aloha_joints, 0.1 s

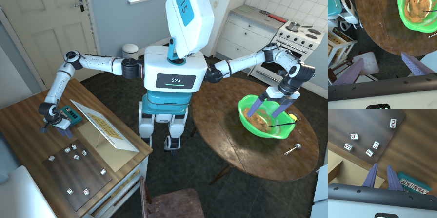R joints 95 106 -114 93 -92 74 11, 246 -616 78, -5 2 -100, -39 -92 0, 32. L joints 4 120 18 102 125 -103 20, 337 424 430, 0 0 -100, 0 100 0, 128. Torso joints 385. Base. Camera 805 -179 1003, -64 14 -75, 7 99 12
[0.066, 2.094, 0.317, 1.778, 2.177, -1.795, 0.347, 1.00, 1.652, 1.842, -1.986, 1.625, -1.600, 1.288, 0.193, 0.25, 0.385, 0.000, 0.000, 0.000]

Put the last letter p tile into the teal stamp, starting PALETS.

[0.065, 2.095, 0.318, 1.777, 2.178, -1.795, 0.346, 1.00, 1.630, 1.713, -1.987, 1.625, -1.589, 1.243, 0.240, 0.25, 0.384, 0.000, 0.000, 0.000]
